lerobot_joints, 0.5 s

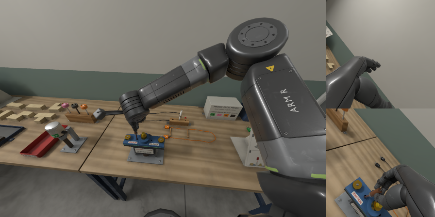R joints 124 12 -118 111 76 -63 104, 438 15 1042, -3 4 -100, 100 -1 -3, 3, tips 15 37 124, 24 58 125, 6 52 125, -10 43 56, -22 42 51. L joints 25 120 34 141 -113 50 -20, 332 185 1447, 71 -70 -8, -70 -68 -19, 96, tips 15 12 123, 21 -106 124, 4 -106 125, -13 -107 122, -28 -104 102. Torso joints 325. Base. Head -15 38. Camera 83 -20 1428, 75 -21 -63, -26 -97 1
{"right_j1.pos": 124.0, "right_j2.pos": 12.4, "right_j3.pos": -118.4, "right_j4.pos": 111.2, "right_j5.pos": 75.7, "right_j6.pos": -62.9, "right_j7.pos": 104.4, "right_grip.pos": 3, "right_thumb_x.pos": 14.8, "right_thumb_y.pos": 37.4, "right_thumb_z.pos": 123.9, "right_index_x.pos": 23.8, "right_index_y.pos": 58.1, "right_index_z.pos": 125.0, "right_middle_x.pos": 5.6, "right_middle_y.pos": 51.9, "right_middle_z.pos": 124.8, "right_ring_x.pos": -9.9, "right_ring_y.pos": 42.8, "right_ring_z.pos": 56.0, "right_little_x.pos": -21.7, "right_little_y.pos": 41.8, "right_little_z.pos": 50.5, "left_j1.pos": 24.9, "left_j2.pos": 119.8, "left_j3.pos": 33.7, "left_j4.pos": 140.9, "left_j5.pos": -113.4, "left_j6.pos": 50.1, "left_j7.pos": -19.6, "left_grip.pos": 100, "left_thumb_x.pos": 15.1, "left_thumb_y.pos": 12.0, "left_thumb_z.pos": 123.1, "left_index_x.pos": 21.1, "left_index_y.pos": -105.6, "left_index_z.pos": 124.2, "left_middle_x.pos": 4.0, "left_middle_y.pos": -106.2, "left_middle_z.pos": 125.3, "left_ring_x.pos": -12.6, "left_ring_y.pos": -106.9, "left_ring_z.pos": 121.5, "left_little_x.pos": -28.1, "left_little_y.pos": -104.4, "left_little_z.pos": 102.2, "t1.pos": 325.4, "forward.pos": 0.0, "left.pos": 0.0, "turn_left.pos": 0.0, "pan.pos": -15.0, "tilt.pos": 37.9}

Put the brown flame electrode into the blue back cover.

{"right_j1.pos": 122.0, "right_j2.pos": 12.8, "right_j3.pos": -117.6, "right_j4.pos": 111.3, "right_j5.pos": 73.8, "right_j6.pos": -64.0, "right_j7.pos": 104.9, "right_grip.pos": 0, "right_thumb_x.pos": 17.2, "right_thumb_y.pos": 50.3, "right_thumb_z.pos": 119.2, "right_index_x.pos": 22.1, "right_index_y.pos": 48.1, "right_index_z.pos": 121.2, "right_middle_x.pos": 5.6, "right_middle_y.pos": 48.5, "right_middle_z.pos": 123.0, "right_ring_x.pos": -10.0, "right_ring_y.pos": 42.7, "right_ring_z.pos": 55.9, "right_little_x.pos": -21.0, "right_little_y.pos": 41.0, "right_little_z.pos": 51.1, "left_j1.pos": 24.9, "left_j2.pos": 119.9, "left_j3.pos": 33.8, "left_j4.pos": 140.8, "left_j5.pos": -113.3, "left_j6.pos": 50.0, "left_j7.pos": -19.7, "left_grip.pos": 100, "left_thumb_x.pos": 15.0, "left_thumb_y.pos": 11.9, "left_thumb_z.pos": 123.1, "left_index_x.pos": 21.1, "left_index_y.pos": -105.6, "left_index_z.pos": 124.2, "left_middle_x.pos": 4.0, "left_middle_y.pos": -106.2, "left_middle_z.pos": 125.3, "left_ring_x.pos": -12.6, "left_ring_y.pos": -106.9, "left_ring_z.pos": 121.5, "left_little_x.pos": -28.2, "left_little_y.pos": -104.4, "left_little_z.pos": 102.2, "t1.pos": 324.7, "forward.pos": 0.0, "left.pos": 0.0, "turn_left.pos": 0.0, "pan.pos": -15.0, "tilt.pos": 37.9}
